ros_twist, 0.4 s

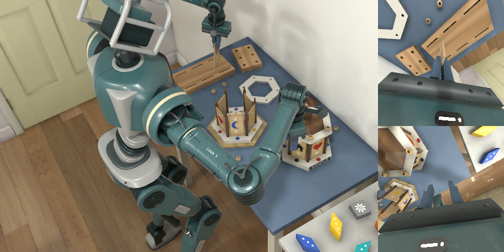R 340 -412 242, 0 0 -100, -42 -91 0, 36. L 488 221 157, -3 8 -100, -56 83 8, 4. Base. Camera -323 -1111 1413, 28 61 -74, 84 -53 -12

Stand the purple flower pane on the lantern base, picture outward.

right_twist: {linear: {x: 0.000, y: 0.000, z: 0.000}, angular: {x: 0.00, y: 0.00, z: 0.00}}
right_gripper: {position: 0.036}
left_twist: {linear: {x: -0.024, y: -0.076, z: 0.001}, angular: {x: 0.07, y: 0.05, z: 0.71}}
left_gripper: {position: 0.000}
cmd_vel: {linear: {x: 0.000, y: 0.000}, angular: {z: 0.000}}
